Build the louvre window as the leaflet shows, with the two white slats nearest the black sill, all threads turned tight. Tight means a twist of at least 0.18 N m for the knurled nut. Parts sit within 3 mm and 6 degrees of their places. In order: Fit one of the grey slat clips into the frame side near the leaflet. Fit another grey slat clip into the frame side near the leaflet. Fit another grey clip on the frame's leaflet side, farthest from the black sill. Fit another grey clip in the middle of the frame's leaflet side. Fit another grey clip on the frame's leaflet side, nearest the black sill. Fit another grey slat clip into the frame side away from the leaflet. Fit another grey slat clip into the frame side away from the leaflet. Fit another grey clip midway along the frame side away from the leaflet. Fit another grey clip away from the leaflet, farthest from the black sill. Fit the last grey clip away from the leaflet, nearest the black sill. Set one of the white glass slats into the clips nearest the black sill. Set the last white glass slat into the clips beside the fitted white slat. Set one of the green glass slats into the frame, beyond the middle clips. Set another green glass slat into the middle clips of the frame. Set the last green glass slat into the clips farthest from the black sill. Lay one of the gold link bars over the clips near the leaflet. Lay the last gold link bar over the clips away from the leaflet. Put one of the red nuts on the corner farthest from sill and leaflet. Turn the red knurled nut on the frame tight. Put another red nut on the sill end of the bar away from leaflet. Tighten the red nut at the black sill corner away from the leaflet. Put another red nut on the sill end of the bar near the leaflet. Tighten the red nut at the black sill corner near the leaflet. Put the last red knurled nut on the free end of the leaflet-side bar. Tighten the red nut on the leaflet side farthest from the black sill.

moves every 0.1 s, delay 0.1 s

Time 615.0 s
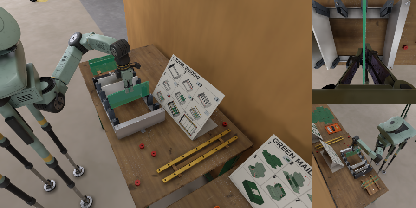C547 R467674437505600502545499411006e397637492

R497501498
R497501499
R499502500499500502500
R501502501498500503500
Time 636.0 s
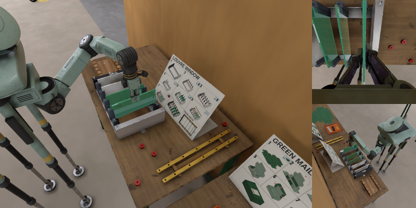C547 R476673418505600502546500411006e414635481

R500499500
R500501501
R500503501
R500503500
R500502500
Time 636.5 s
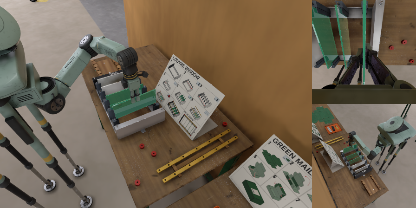C547 R476674418505600502546500411006e414635481

R500501500
R499501500
R498502499
R497502498
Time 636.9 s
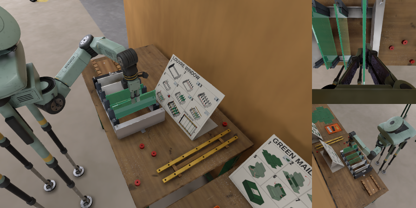C547 R476675418505600502546500411006e414635481

R497501498
R498501499499501500500
R500502501498500502500
R502503502498500503500
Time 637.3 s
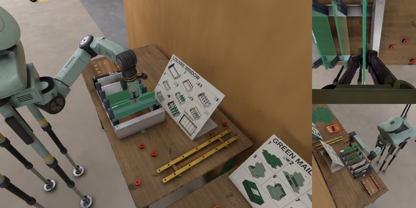C547 R475676417505600502546499411006e414636482

R503503502499500503500
R503503501499500502500
R502503500
R501503500
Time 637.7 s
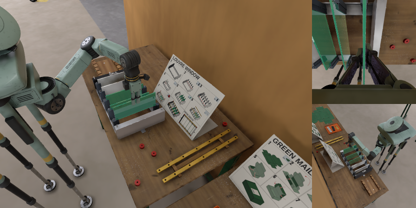C547 R476678418501600499546499411006e415638482

R500502501
R500501501
hold
hold
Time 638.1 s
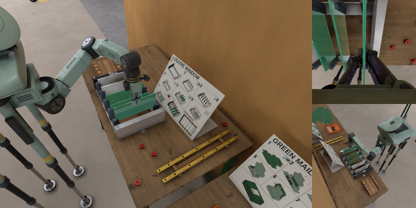C547 R477679418501600499546499411006e416638482

hold
R500509500
R500520500
R500527500500500501500
R500527500
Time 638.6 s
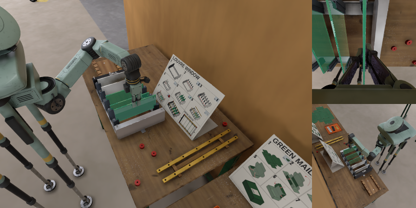C547 R477683418501600500546499411006e416640483

R500523500
R499516500
R500508500
hold
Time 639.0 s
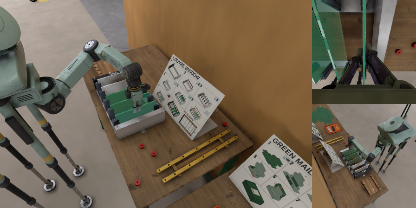C547 R477693418500600499546499411006e416644485

hold
R499500501500500500514
hold
R500500500
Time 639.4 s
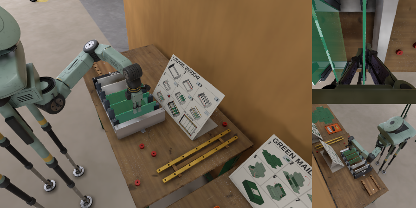C547 R477694418500600499546499411007e416645485

hold
hold
hold
R500497500
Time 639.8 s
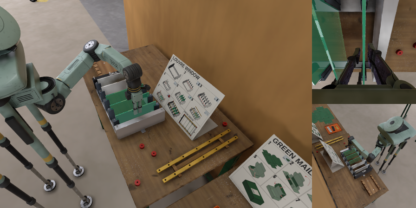C547 R477694418500600499546499411020e416645485

R500487500
R502477499500500500516
R511472497e509490489
R524474494e518492482
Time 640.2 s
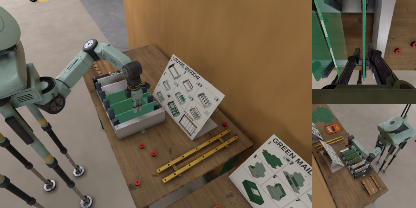C547 R477689418500600499546499411020e416642484

R540486490500499500500e528495474
R551498486501498500500e535500468
R555508485501498500500
R554515486
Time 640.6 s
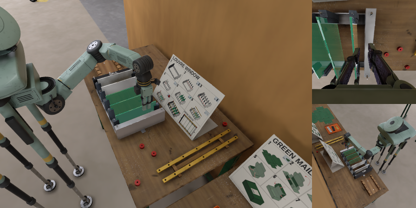C547 R492682414499600499547500412025e427641474

R553521487500498499500
R550526487
R543530489
R536530491501499498500
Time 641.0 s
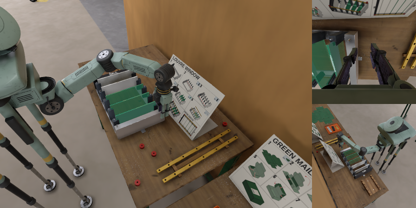C547 R514690408498600500549500413036e441646458

R527527493
R519521495
R510512498
hold
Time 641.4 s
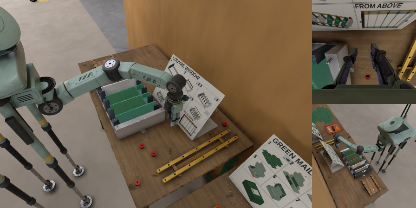C547 R526701405499600500550501413036e448652449

R500500500
hold
hold
B500496500
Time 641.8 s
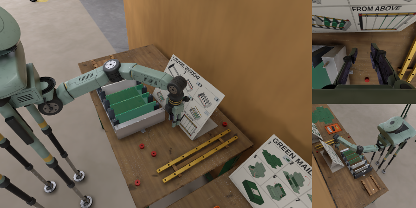C547 R527702405500600500550500413036e449653448

B500490500
B500482500
B500475500
B499469500
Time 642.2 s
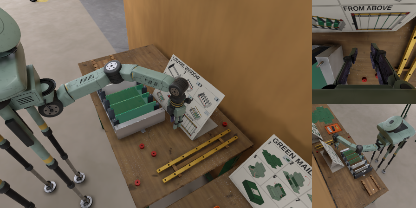C547 R529702400500600500550500413036e450653445

B499464500
B499462500
B500460500
B500460500
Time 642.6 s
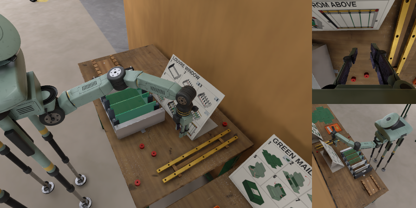C547 R536702386500600500550500413036e457653432

B499460500
B499463500
R500500500 B499467500
B500473500
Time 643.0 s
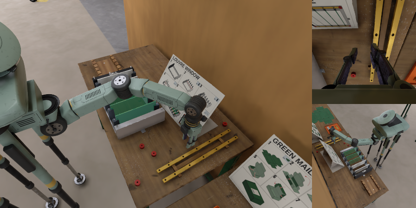C547 R543702371500600501550500413036e464653417

B500479500
B500487500
B500494500
hold
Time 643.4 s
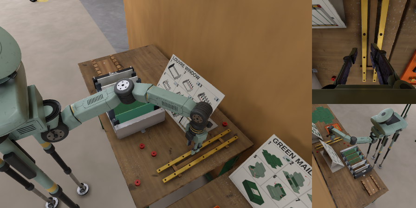C547 R547702365500600501550500413036e469653409

hold
hold
hold
hold
hold
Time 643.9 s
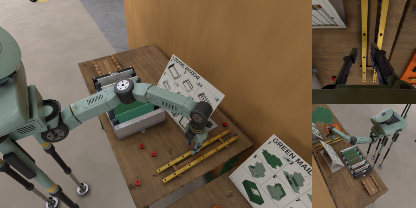C547 R547702365500600500550500413036e469653408

hold
R499512498500500500491
R497524497
R498528498
R499522499500500500467
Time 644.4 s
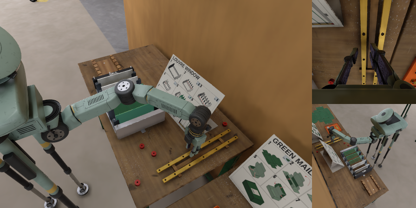C547 R546708364500600501550500413030e469655409

R500513499
R500505500
hold
hold
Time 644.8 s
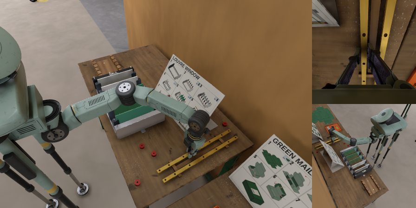C547 R546713364500600500550500413016e469658410

hold
R500498500
R499487500
R496473499
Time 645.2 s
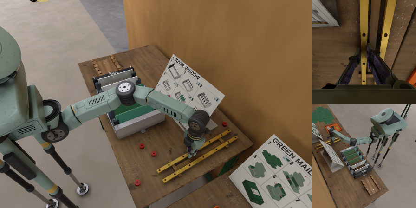C547 R546712364500600500550500413016e469658410

R485459494
R475451490
R469448488500499500500
R466447488
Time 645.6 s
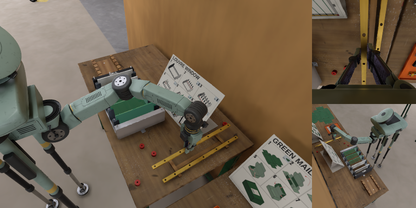C547 R539695361501600500550500414015e466650412

R466449490500498501500
R466449491500497501500
R463449492500497501500
R460455494500497500500
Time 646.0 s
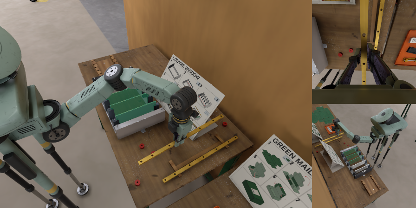C547 R524673357500600500553500415015e460637415

R452475499500495500500
R444496505500493501500
R443507517500491502500e471505540
R446508528500489502500e472517544
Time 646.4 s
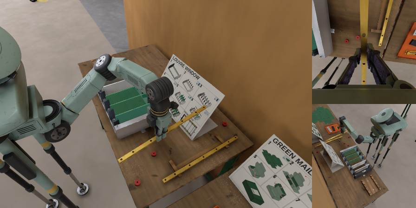C547 R503666358501600500560500420015e449629423

R455509540499487501500e466518544
R464509550500486501500e458513542
R474508556500485501500
R481508560500484501500e450505531
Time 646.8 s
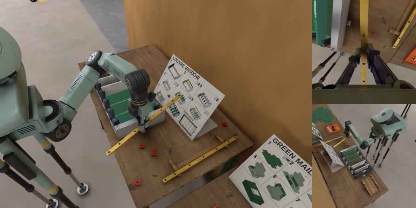C547 R486669376501600500574499433015e435635441

R489509561500482501500e453505525
R494509563500480501500
R498509562501479501500
R501509563501478500500
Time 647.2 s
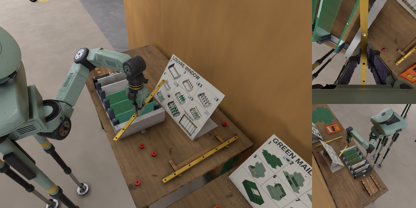C547 R482673401500600499589500455015e415638453

R504508564501476500500
R506508563501474500500
R508508562501473500500e486505505
R510508561501472499500
